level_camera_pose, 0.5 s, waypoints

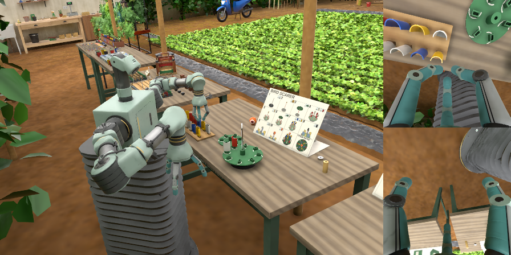R -91 664 1000, 1 100 0, 28 0 96, 142, tips 0 -82 147, 71 41 147, -71 41 147. L -15 787 1824, -1 100 0, 94 1 -35, 20, tips 0 18 147, 16 -9 147, -16 -9 147. Base. Camera 942, -4 42 91, 100 9 0
R477666500501600500528500596142t500500500i500500500m500500500 L496697706499600500594501465020t500500500i500500500m500500500 B500500500

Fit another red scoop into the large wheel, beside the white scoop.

L473697754499600500597500475020
